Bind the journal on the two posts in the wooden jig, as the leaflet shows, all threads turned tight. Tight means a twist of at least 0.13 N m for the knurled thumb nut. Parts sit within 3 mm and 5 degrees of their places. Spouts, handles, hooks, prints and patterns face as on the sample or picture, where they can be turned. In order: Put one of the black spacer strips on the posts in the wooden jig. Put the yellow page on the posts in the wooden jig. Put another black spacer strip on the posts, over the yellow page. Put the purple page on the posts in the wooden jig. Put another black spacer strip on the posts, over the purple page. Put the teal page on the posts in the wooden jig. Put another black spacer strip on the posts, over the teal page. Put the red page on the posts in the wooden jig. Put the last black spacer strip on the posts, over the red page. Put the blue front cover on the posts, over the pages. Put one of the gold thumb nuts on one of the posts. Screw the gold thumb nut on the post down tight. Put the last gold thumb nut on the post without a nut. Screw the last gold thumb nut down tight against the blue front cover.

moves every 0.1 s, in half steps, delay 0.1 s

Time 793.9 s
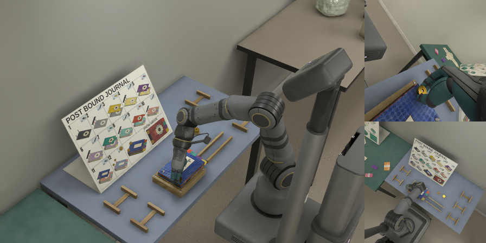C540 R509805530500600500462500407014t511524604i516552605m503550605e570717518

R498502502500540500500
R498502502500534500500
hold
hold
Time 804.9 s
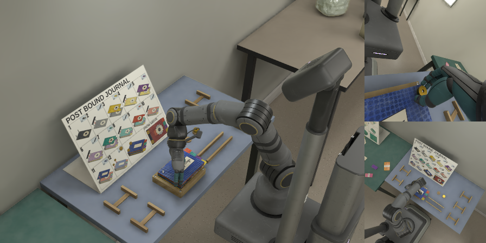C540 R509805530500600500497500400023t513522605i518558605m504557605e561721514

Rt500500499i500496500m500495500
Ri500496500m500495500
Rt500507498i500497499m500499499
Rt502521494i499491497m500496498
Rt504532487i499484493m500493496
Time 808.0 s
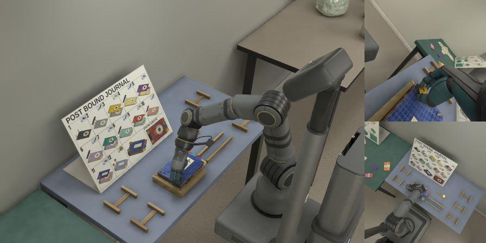C540 R509805530500600500451500413015t510526604i519552605m504554605e574716518

R494502504500514500500
R496502504500524500500
R496502504500524500500
hold
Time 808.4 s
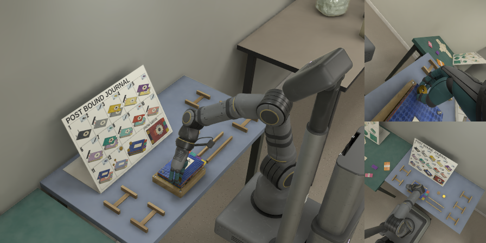C540 R509805530500600500446500416015t510526604i519552605m504553605e576715519

hold
Rt506530485
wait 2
R494500506502508500500
R494500506502514502500
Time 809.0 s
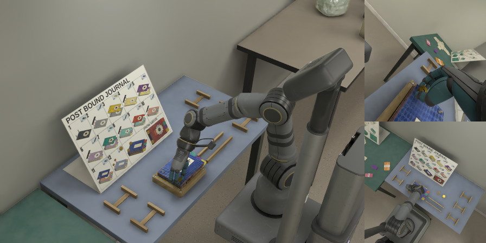C540 R509805529500600499442500419013t516527604i519551604m504553605e578715520

R494500506500514502500
Rt505530486
hold
hold
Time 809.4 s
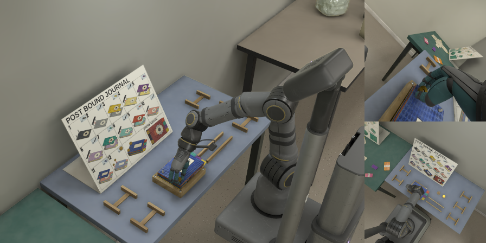C540 R509805529500600499437499422013t516527604i519551604m504554605e580715522

Rt503516495i498491497m500494498
Rt501500500i500501500m500499500
Rt500499500m500501500
Ri500502500m500502500
R496502506t500499500i500501500m500502500
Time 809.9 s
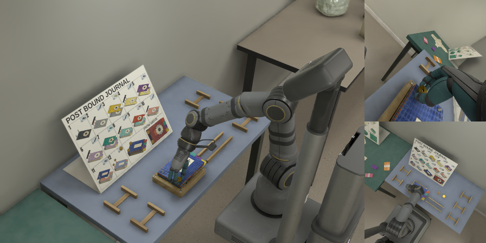C540 R509805530500600499437499423017t516524604i519553605m504554605e580715522

Rt500498500i500502500m500503500
Rt498494500i499506500m500505500
Rt496493500i499507500m500503500
Rt495493500i499506500
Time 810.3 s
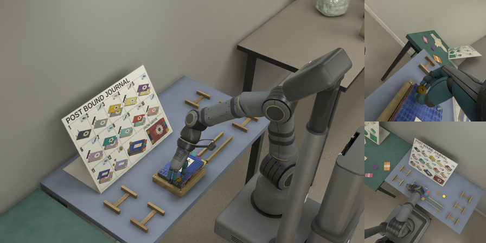C540 R508805530500600500436499423024t516522604i519558605m504559605e580715522

Rt495494500i499501500m499501500
R500498502500492500500
R500494502500478500500t497496500
R500492502502450500500t498498500e439514462
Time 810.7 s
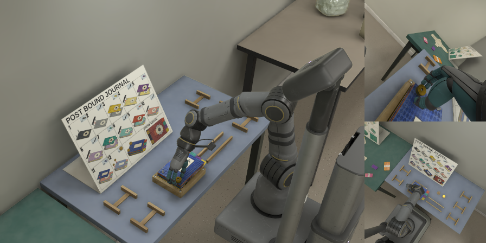C540 R508805530500600500437500422031t512517604i518561605m503560605e580715521

R500494502502416500500t501502500
R500498500500406500500t502503500
R504506500498418498500
R508506502498448498500
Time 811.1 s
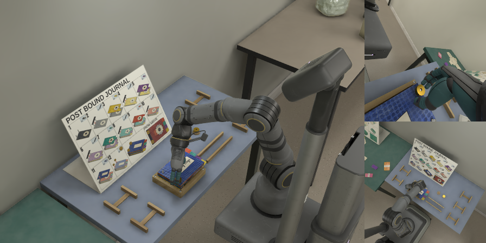C540 R508804530500600501473501404031t511516604i518560605m503560605e567718515

R506504502498474500500
hold
R500500500500498500500
Rt500504500i500497500m500495500
